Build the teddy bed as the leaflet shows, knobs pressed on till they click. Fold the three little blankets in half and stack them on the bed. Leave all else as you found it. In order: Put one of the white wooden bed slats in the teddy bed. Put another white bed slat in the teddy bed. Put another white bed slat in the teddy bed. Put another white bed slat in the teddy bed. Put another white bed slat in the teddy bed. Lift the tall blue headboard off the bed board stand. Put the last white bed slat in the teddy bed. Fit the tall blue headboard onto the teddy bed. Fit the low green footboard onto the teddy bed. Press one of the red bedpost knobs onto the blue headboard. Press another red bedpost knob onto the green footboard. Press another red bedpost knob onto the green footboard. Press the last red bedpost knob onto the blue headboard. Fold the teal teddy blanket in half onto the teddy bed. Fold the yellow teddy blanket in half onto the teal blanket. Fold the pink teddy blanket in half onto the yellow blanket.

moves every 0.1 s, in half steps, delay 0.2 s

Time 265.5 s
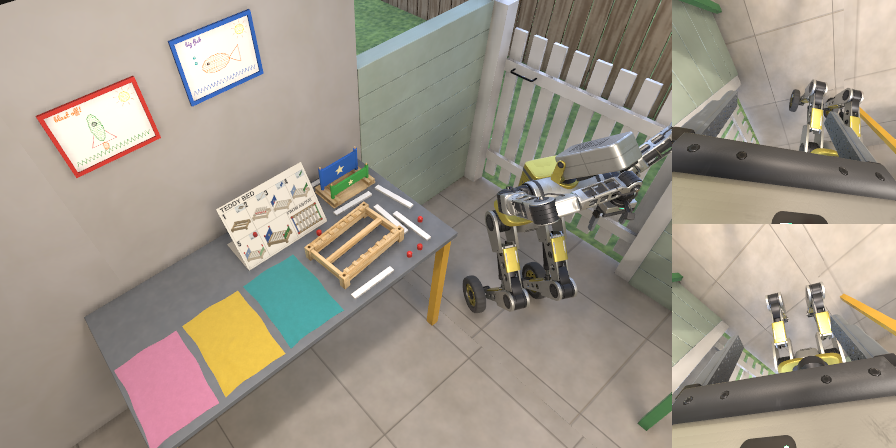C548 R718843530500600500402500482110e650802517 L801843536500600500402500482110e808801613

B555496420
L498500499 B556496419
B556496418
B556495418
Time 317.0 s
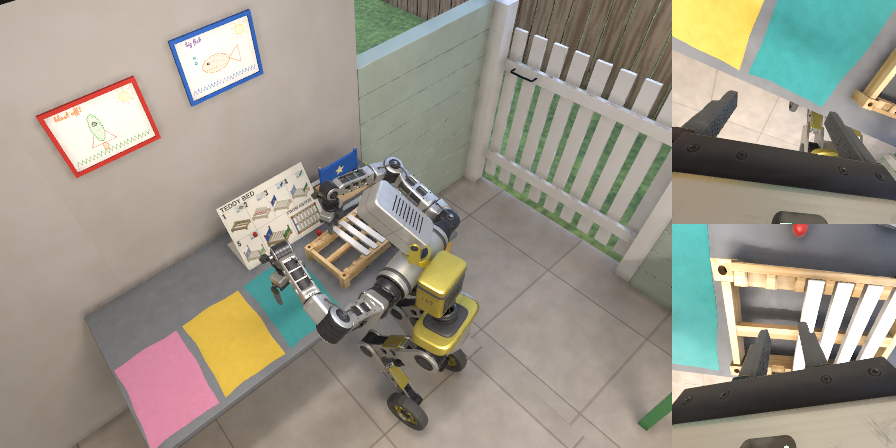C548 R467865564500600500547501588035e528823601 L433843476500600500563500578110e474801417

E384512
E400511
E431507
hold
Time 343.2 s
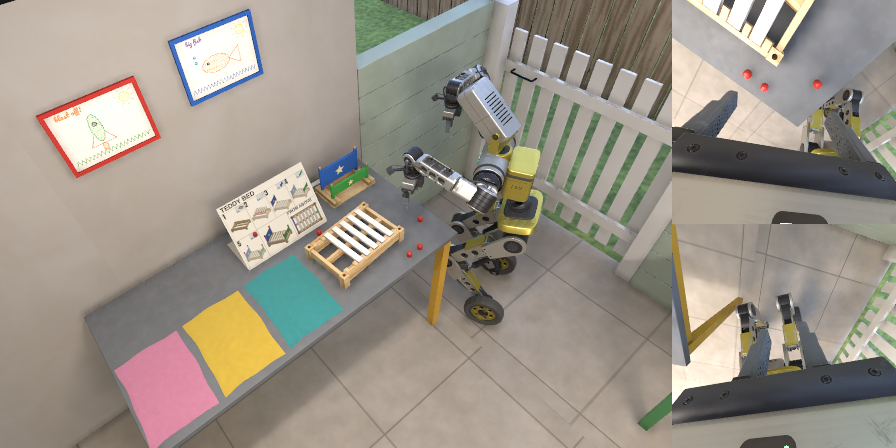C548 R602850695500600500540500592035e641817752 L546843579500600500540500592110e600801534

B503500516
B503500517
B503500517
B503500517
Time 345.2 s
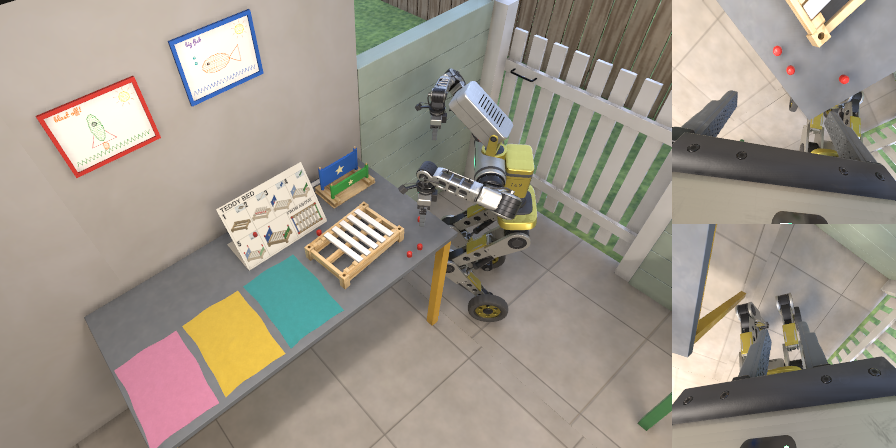C548 R584850683500600500518500598035e610817747 L556843558500600500519500598110e619801525

B500500503
hold
hold
hold
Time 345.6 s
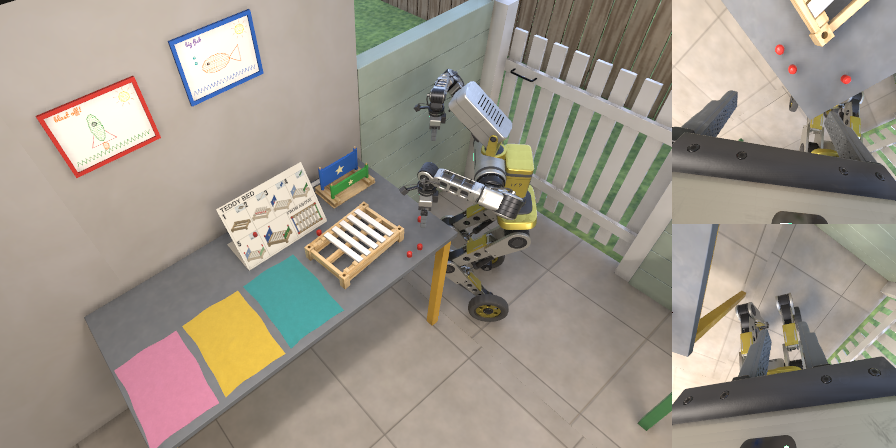C548 R584850683500600500517500599035e608817747 L557843557500600500517500598110e621801525

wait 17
B500500497
B500500490
B500500481
B500500471
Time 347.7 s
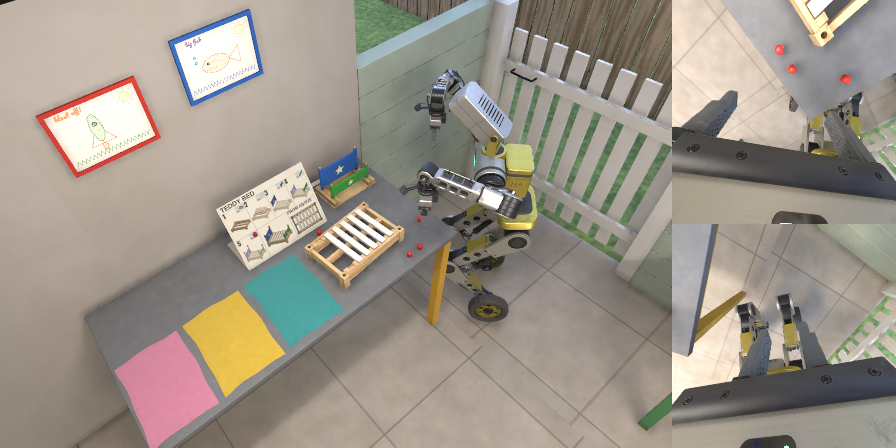C548 R584850683500600500518500598035e608817747 L556843557500600500518500598110e620801525

L498500501 B500500461
R501500502 B500500453
B500500446
L501500502 B500500439
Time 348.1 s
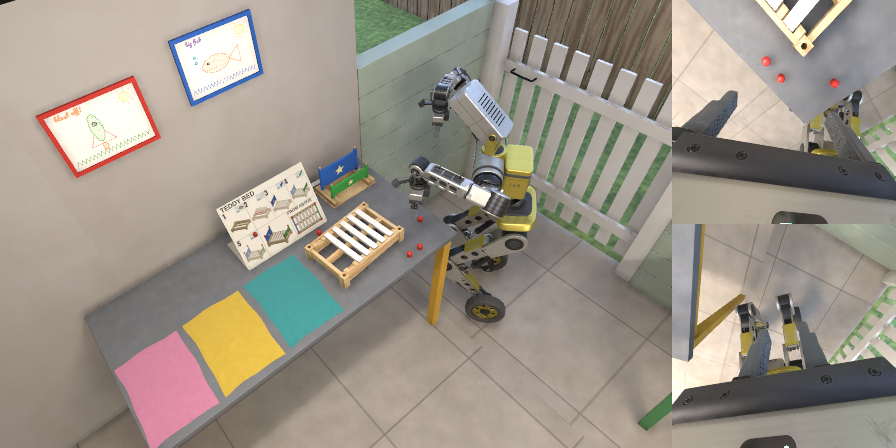C548 R589850689500600500528500596035e618817750 L549843567500600500528500596110e611801528

B500500433
B500500429
L499500501 B500500425
B500500423
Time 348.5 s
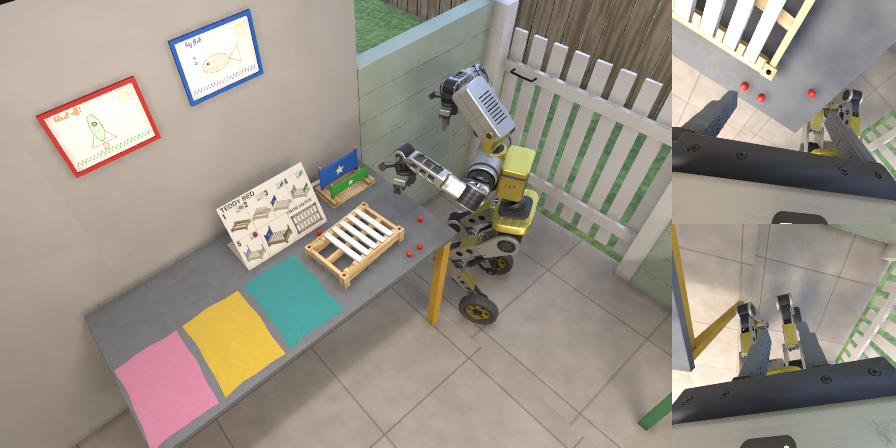C548 R601850700500600500546500589035e640818754 L538843588500600500546500589110e592801537

B500500422
B500500422
B500500423
B500500426
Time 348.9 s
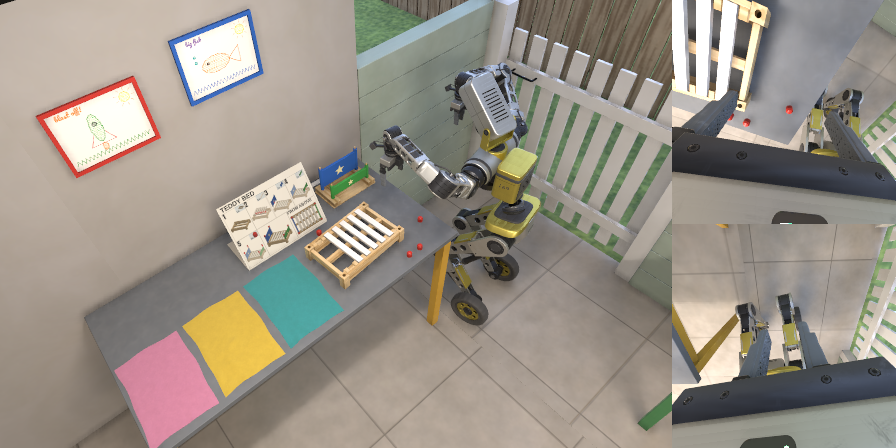C548 R618850710500600500566500575035e669818753 L530843616500600500566500575110e570801554

B500500430
B500500435
B500500441
L501500498 B500500448
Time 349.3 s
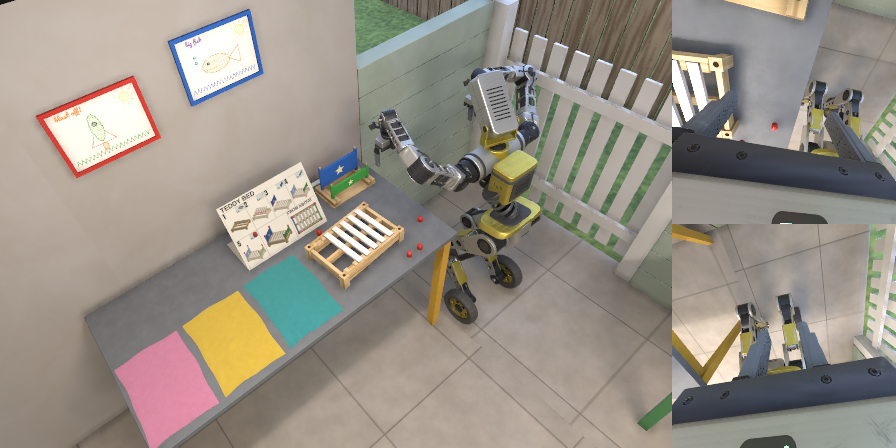C548 R636850715500600500581500559035e695818745 L529843644500600500581500558110e554801574

B500500455
B500500464
B500500473
B500500483
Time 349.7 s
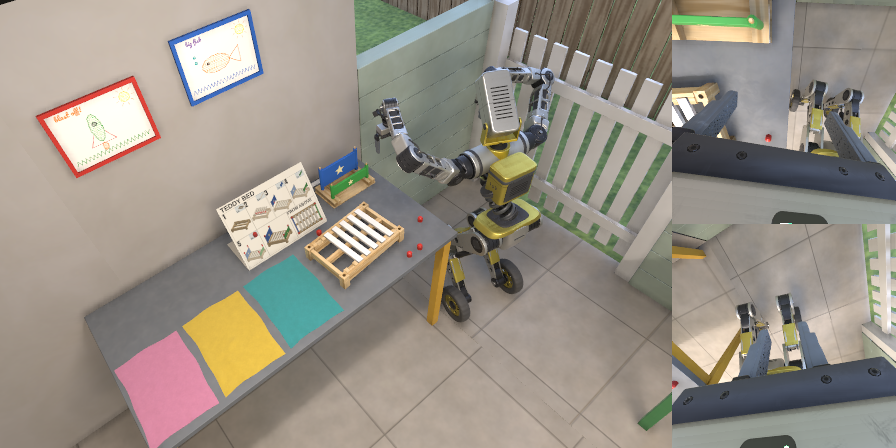C548 R649850716500600500589500545035e713818736 L532843662500600500589500545110e545801591

R498500500 L498500498 B500500492
B507500498
B521500500
B537500500
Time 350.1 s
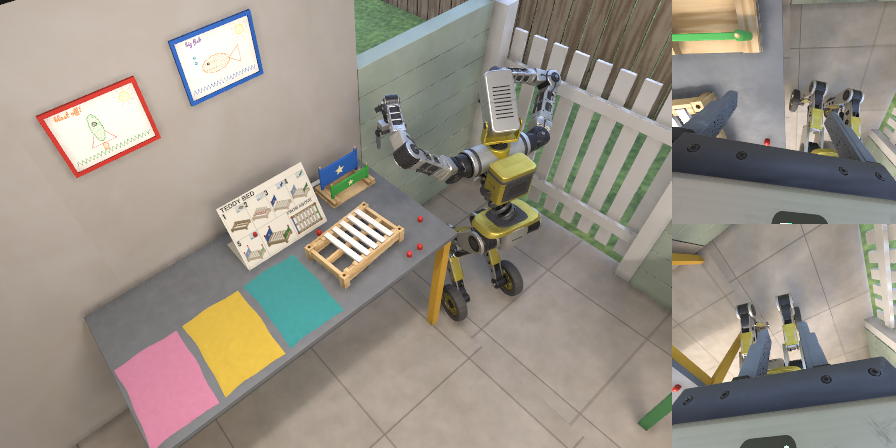C548 R652850716500600500591500541035e719817732 L533843667500600500591500541110e543801597

B547500500
B548500500
B542500500
B529500500
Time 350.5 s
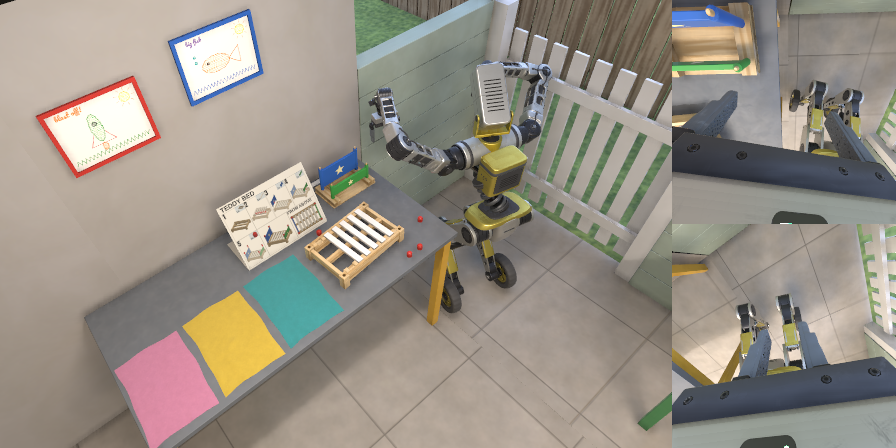C548 R645850731500600500591500541035e713817745 L526843683500600500591500541110e537801609

B513500500
B501500502
B497500507
B498500513
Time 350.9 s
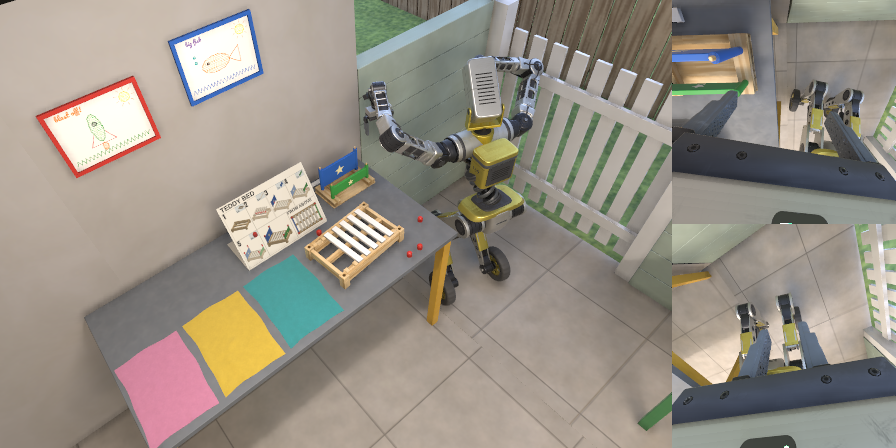C548 R640850741500600500591500541035e707817758 L521843693500600500591500541110e531801622

B500500518
B501500523
L500500498 B501500528
B501500534
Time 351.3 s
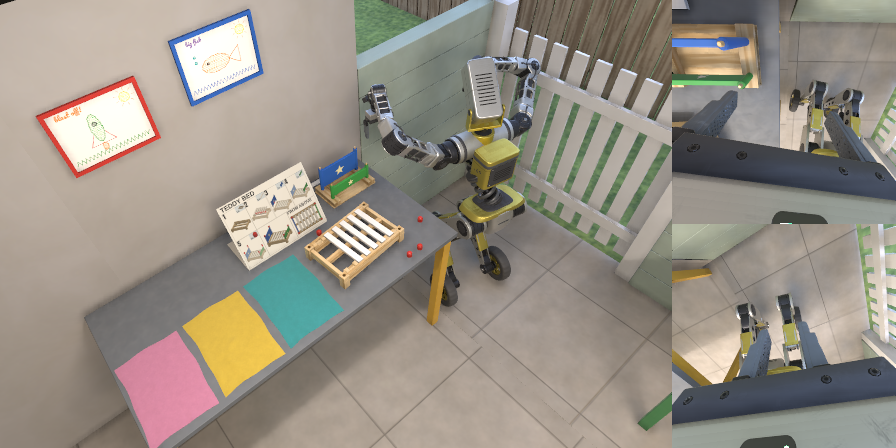C548 R637850740500600500589500546035e704817759 L520843686500600500589500545110e533801617

B500500539
R498500500 B500500543
B500500547
B500500552
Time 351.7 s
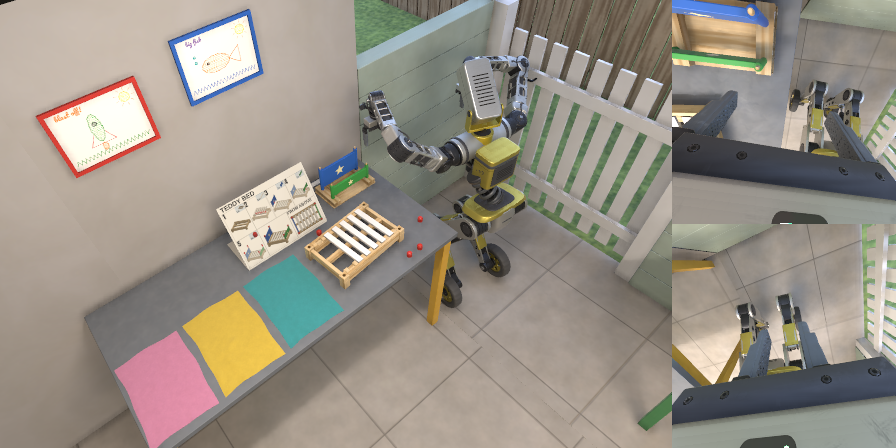C548 R628850740500600500583500555035e693817766 L518843673500600500584500555110e538801607

B500500556
L501500498 B500500560
B500500564
B500500567
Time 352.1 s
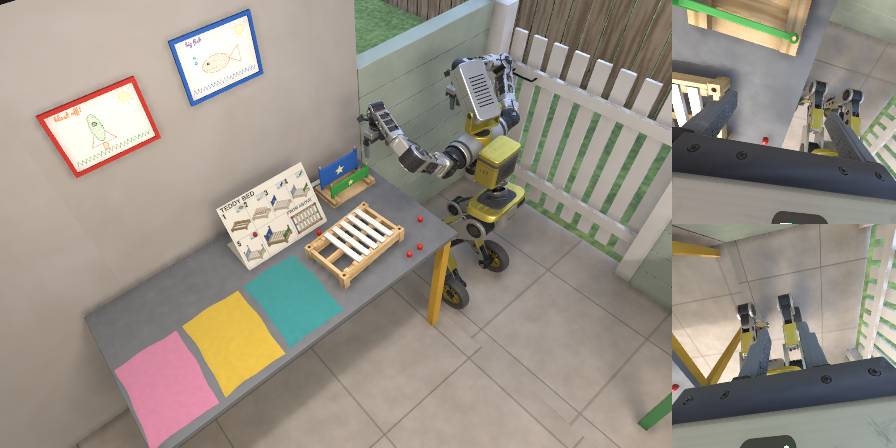C548 R615850737500600500573500568035e675817773 L518843653500600500574500568110e547801591

B500500570
B500500573
B500500576
B500500578
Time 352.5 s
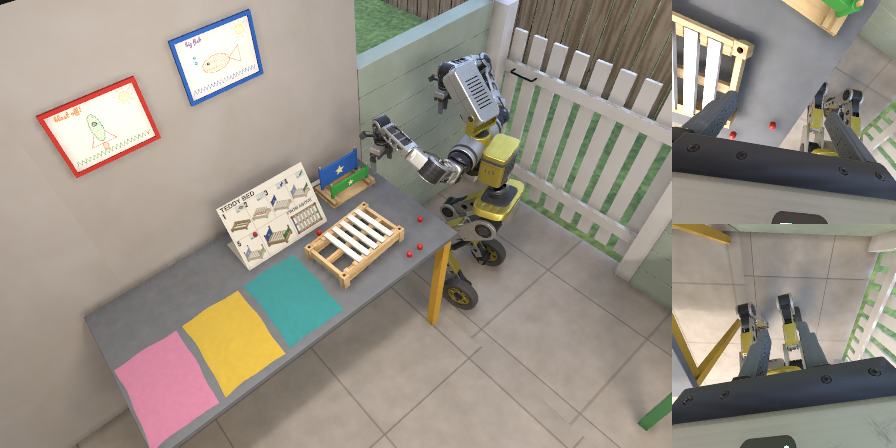C548 R599850731500600500557500582035e651817778 L522843627500600500557500582110e563801574

B500500580
B500500581
B500500582
B500500583
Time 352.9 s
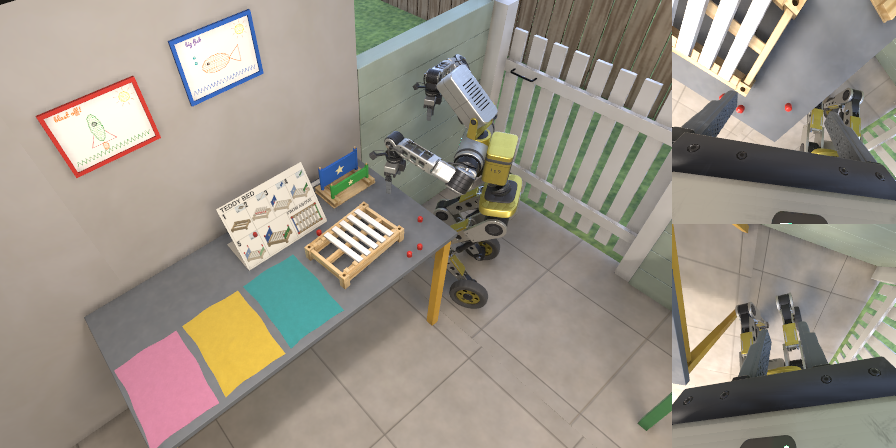C548 R583850719500600500535500594035e622817778 L533843600500600500536500593110e586801558

B500500583
B500500583
B500500584
B500500583
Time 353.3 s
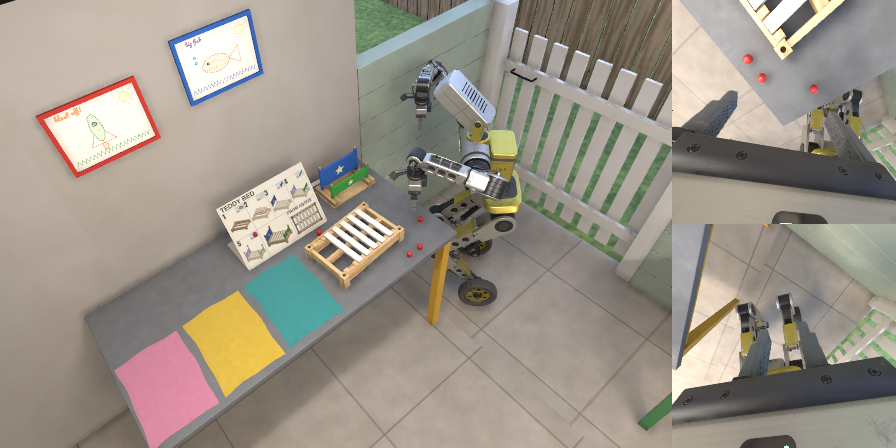C548 R569850703500600500510500599035e592817770 L552843575500600500511500599110e614801549

B500500582
B500500580
B500500579
B500500577
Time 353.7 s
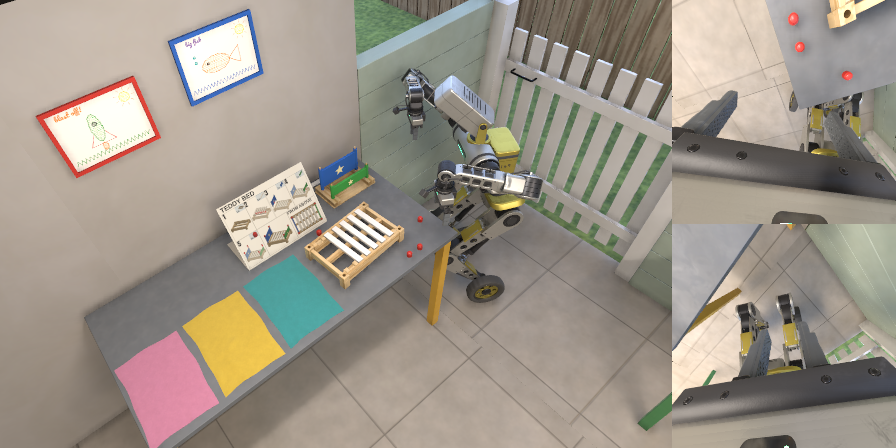C548 R560850684500600500484500599035e565817754 L576843556500600500485500599110e643801546

B500500575
B500500572
B500500569
B500500566
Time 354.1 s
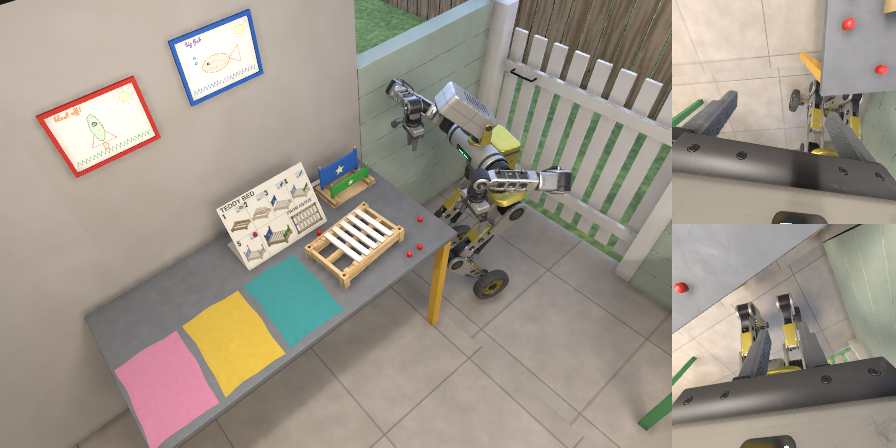C548 R557850665500600500461500592035e545817734 L603843544500600500462500592110e670801551

B500500563
B500500559
B500500554
B500500550
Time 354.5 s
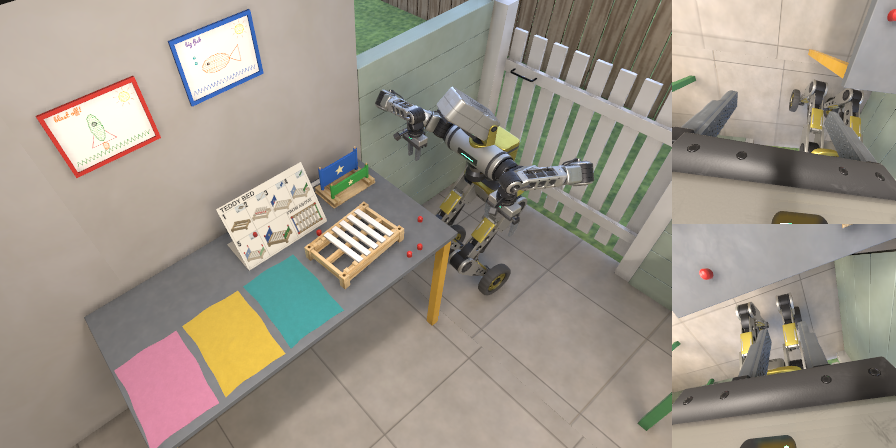C548 R558850648500600500443500582035e531817713 L627843539500600500444500583110e692801560

B500500546
B500500542
B500500537
L498500499 B500500531
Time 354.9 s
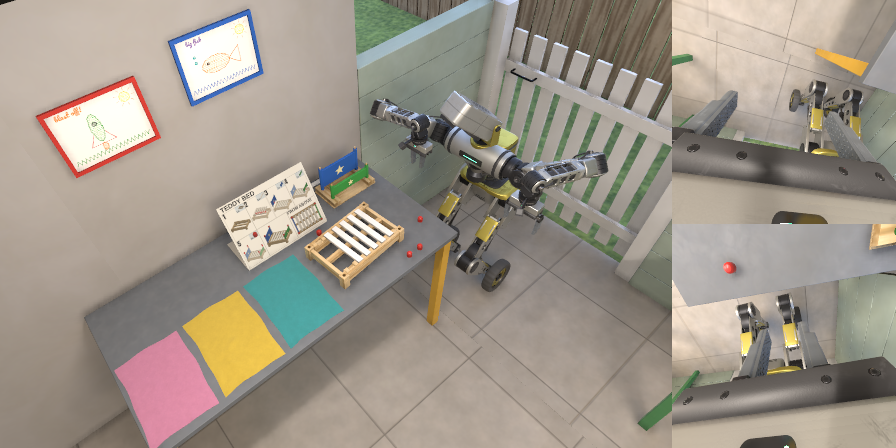C548 R560850636500600500432500573035e524817696 L645843539500600500432500573110e707801570

B500500526
B500500522
R499500502 B500500516
B500500510
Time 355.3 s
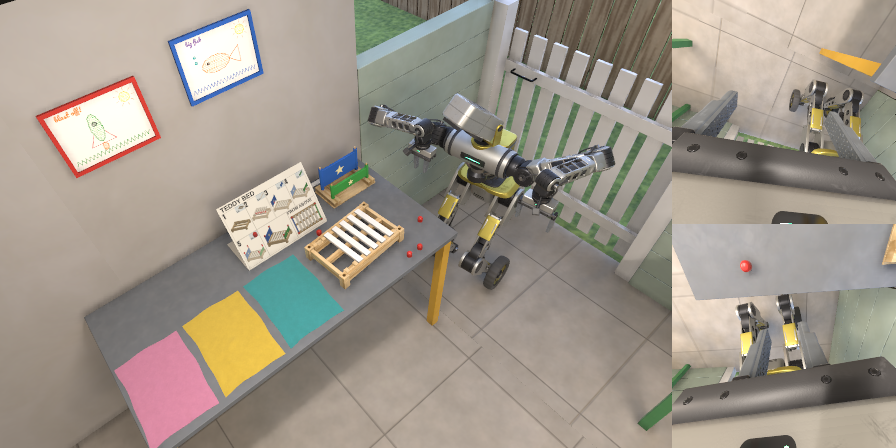C548 R563850629500600500425500566035e521817684 L656843540500600500425500567110e716801577

B500500505
hold
B502500500
B505500500
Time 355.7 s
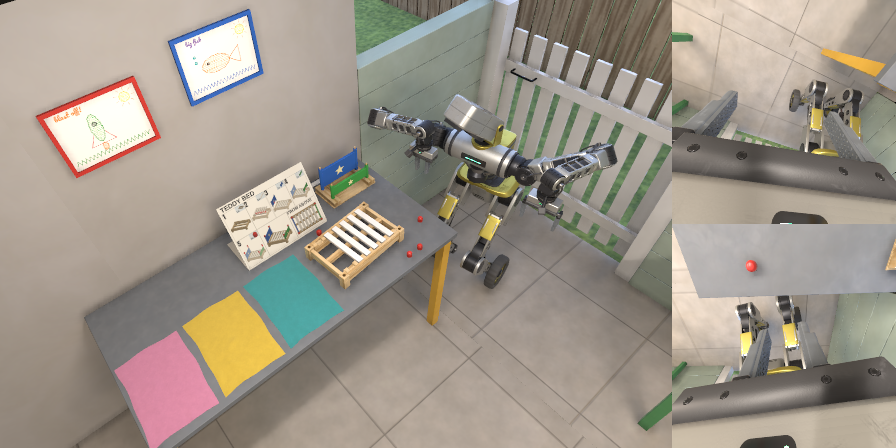C548 R564850627500600500423500564035e520817680 L659843541500600500424500565110e719801580

L498500499 B507500500
B508500500
B509500500
B509500500
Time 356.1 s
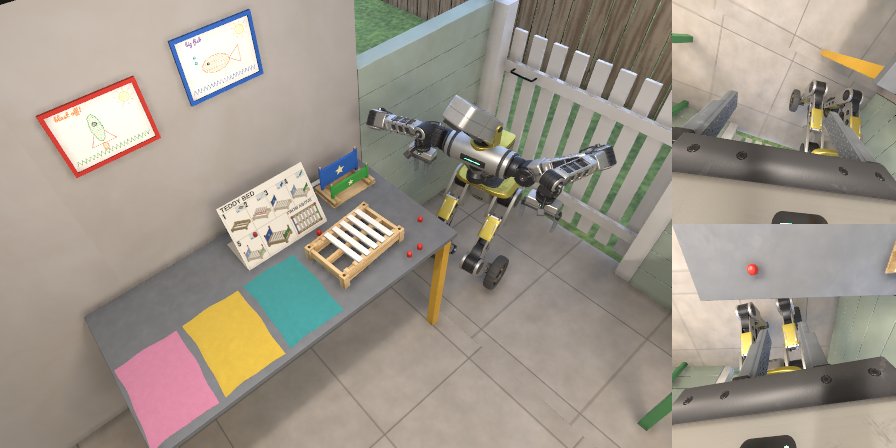C548 R562850625500600500423500564035e519817679 L658843539500600500424500565110e717801578

B509500500
B508500501
B507500501
B506500500
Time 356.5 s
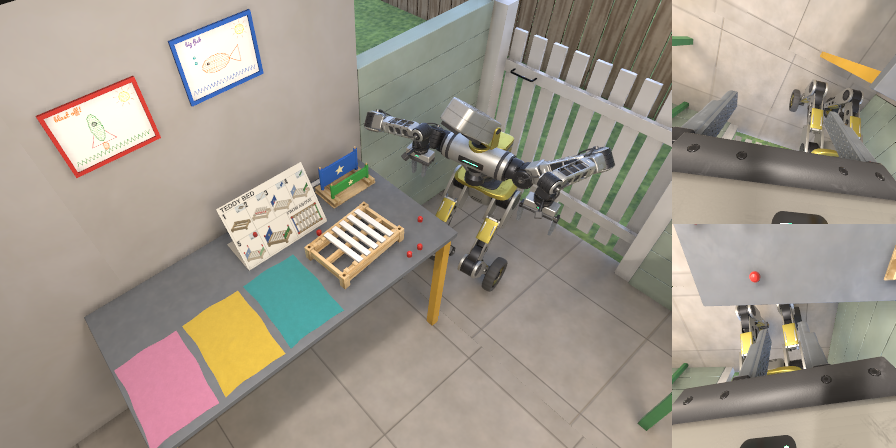C548 R560850622500600500423500564035e516817675 L655843536500600500424500565110e715801575

hold
hold
hold
hold
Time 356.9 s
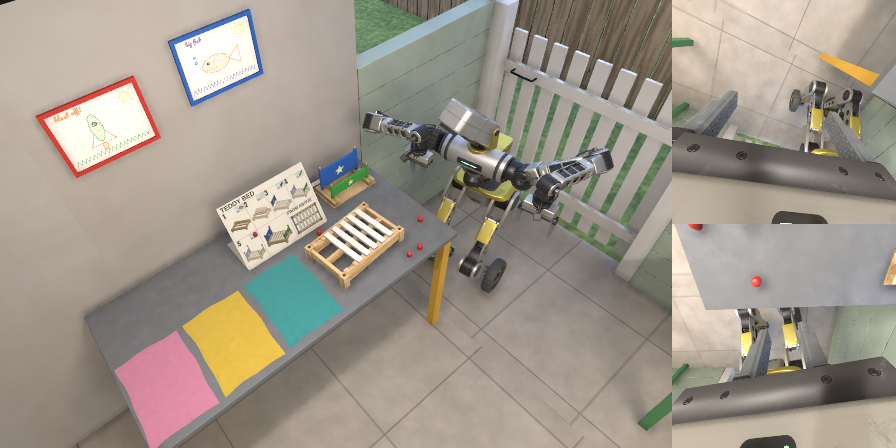C548 R558850620500600500423500564035e515817673 L654843534500600500424500565110e713801573

hold
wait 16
Re509478515
Re521456531
Re526452534
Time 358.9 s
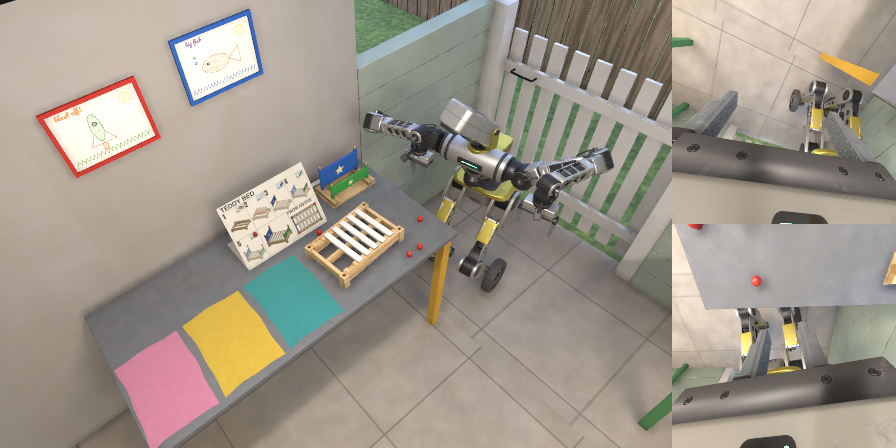C548 R558850621500600500423500564035e515817674 L654843534500600500424500565110e713801574

Re528456531
Re530456528
Re533454527
Re538454526
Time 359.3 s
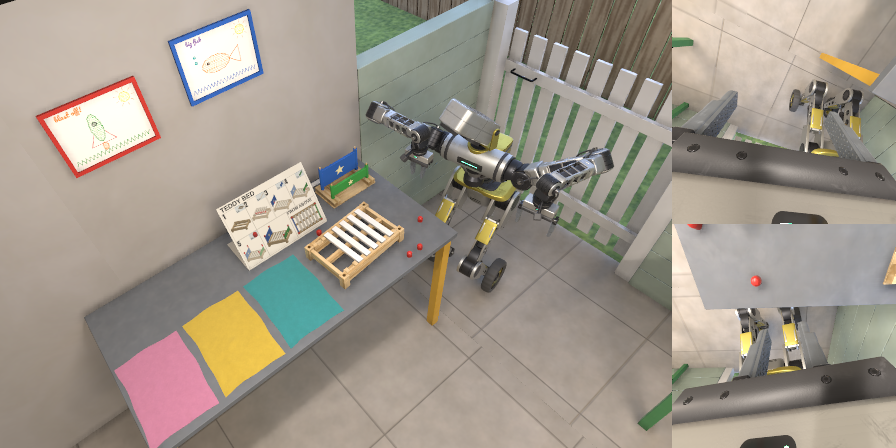C548 R558850621500600500423500564035e520808680 L654843534500600500424500564110e713801574

Re541456525
Re543458522
Re547458519
Re551458517
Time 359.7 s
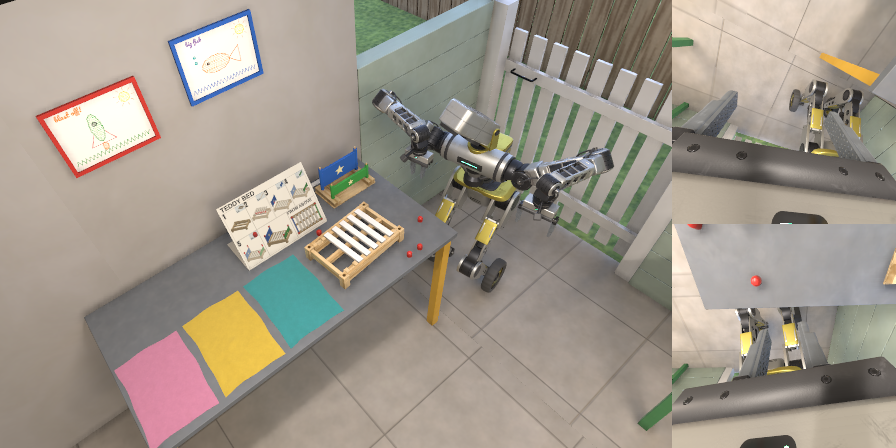C548 R558850621500600500423500564035e528798686 L654843534500600500424500564110e713801574

Re556460516
Re557462511
Re538476507
hold
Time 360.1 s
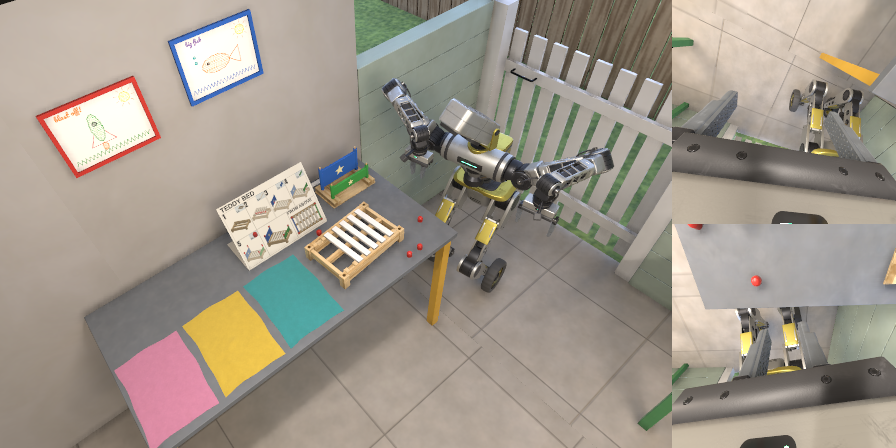C548 R558850621500600500423500564035e539788690 L654843534500600500424500564110e713801574

hold
R497500501500500500510
R492500505
R487500511500502500500e481514512
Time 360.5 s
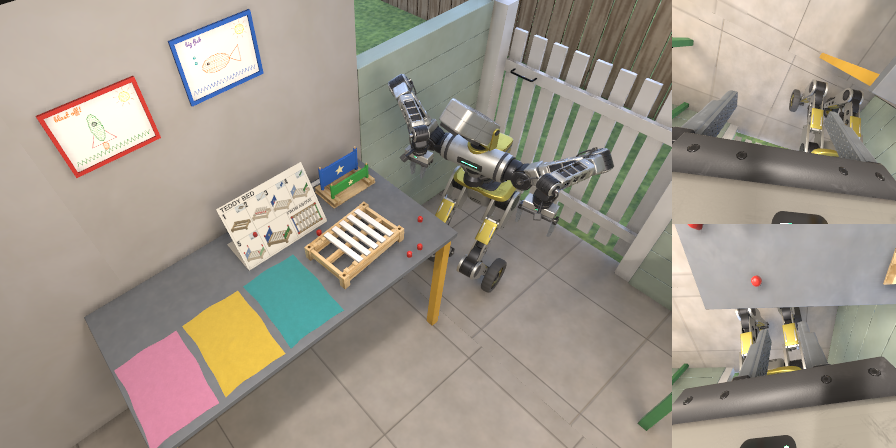C548 R558850621500600500423500564035e544785691 L654843534500600500424500565110e713801574

R475502518500504500500e467526520
R463502526500504500500e460536527
R453502535500504500500e452548536
R444504541500506500500e447560540
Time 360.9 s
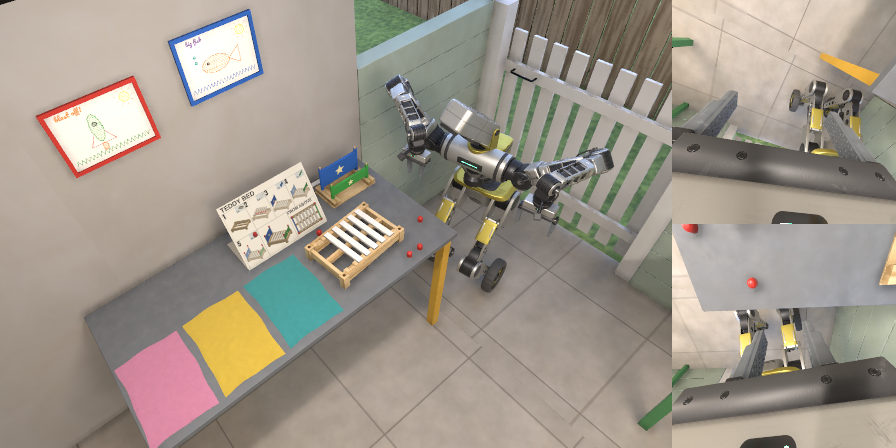C548 R555850623500600500424500565045e540789693 L654843534500600500424500565110e713801574

R438504544502508501500e446570542
R435504545502508501500e454572540
R435504545500508500500e463574538
R434504547502508501500e468574534
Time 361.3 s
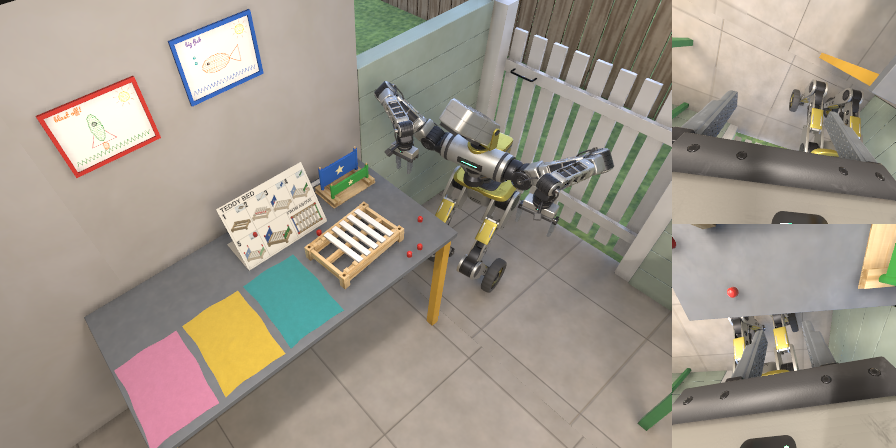C548 R543850632500600500427501568045e529802702 L654843534500600500424500565110e713801574

R434504546502508501500e474572531
R435502545502506501500e481566528
R438502544502506501500e487558525
R442504542502506501500e495544523
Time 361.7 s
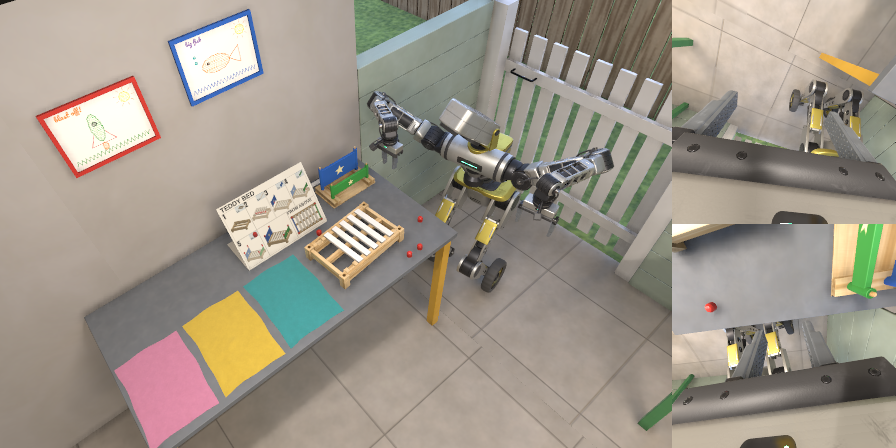C548 R528851642501600500432501573045e521819710 L654843534500600500424500565110e713801574

R450502535500506500500e502528520
R460500527e504518516
R472500518501502503500e504508512
R484502511501502503500e505500508
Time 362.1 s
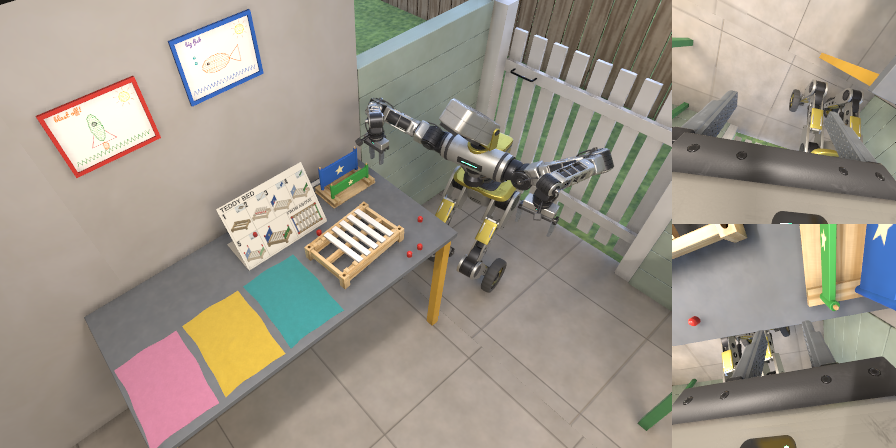C548 R515852651501600500435501576045e520829716 L654843534500600500424500565110e713801574

R492500505
hold
R500500500
hold
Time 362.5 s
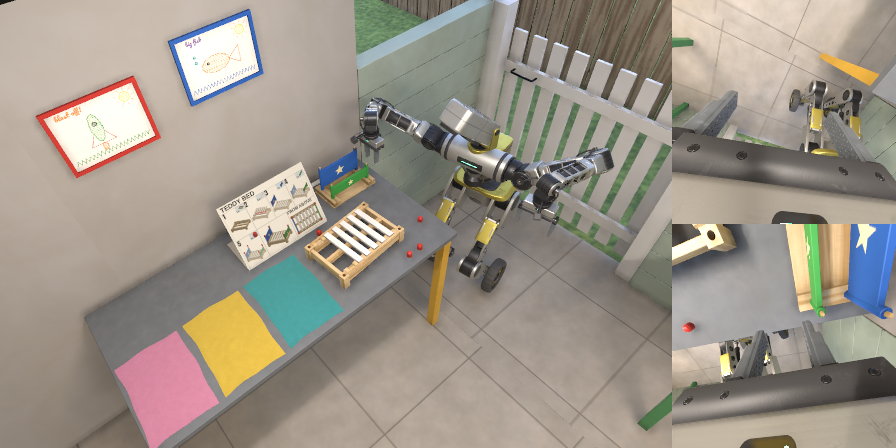C548 R511852654500600500436500577045e521830717 L654843534500600500424500564110e713801574

R500500500
R500494500e500492500 L500494500e500494500
R500482500e500480500 L500482500e500482500
R500468500e500468500 L500470500e500470500
R500460500e499460497 L500460500e500462500
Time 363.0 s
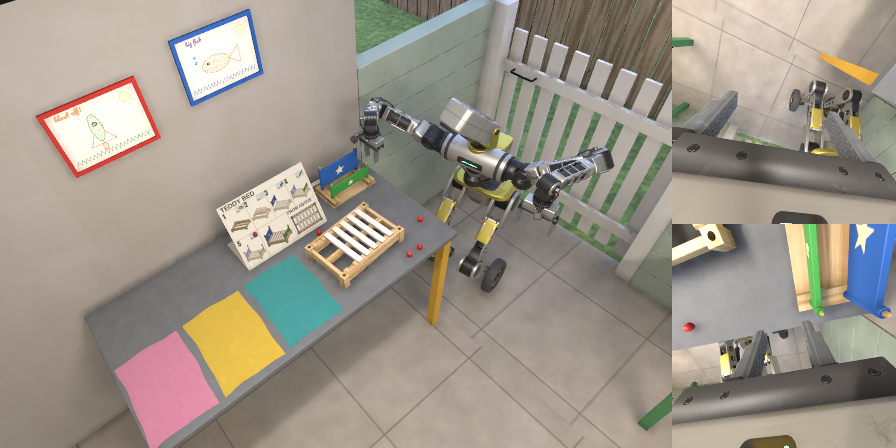C548 R511851654500600500436500577045e521829718 L654842534500600500424500565110e713800574

R500452500e499454497 L500450500e497456501
R500448500e499452497 L500448500e496454502
R500454500e501456498 L500454500e499458502
R500464500e500462500 L500464500e500462500
